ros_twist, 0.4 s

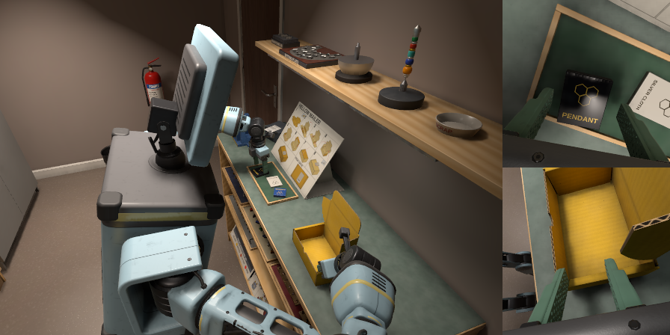R 447 -129 76, 2 63 -78, 100 -3 0, 44. L 429 506 46, 8 2 -100, 21 -98 0, 76. Base. Camera 79 -664 848, 21 81 -55, 96 -27 -3

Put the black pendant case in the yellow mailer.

right_twist: {linear: {x: 0.000, y: 0.000, z: 0.000}, angular: {x: 0.00, y: 0.00, z: 0.00}}
right_gripper: {position: 0.044}
left_twist: {linear: {x: 0.000, y: 0.000, z: -0.056}, angular: {x: 0.00, y: 0.00, z: 0.00}}
left_gripper: {position: 0.076}
cmd_vel: {linear: {x: 0.000, y: 0.000}, angular: {z: 0.000}}
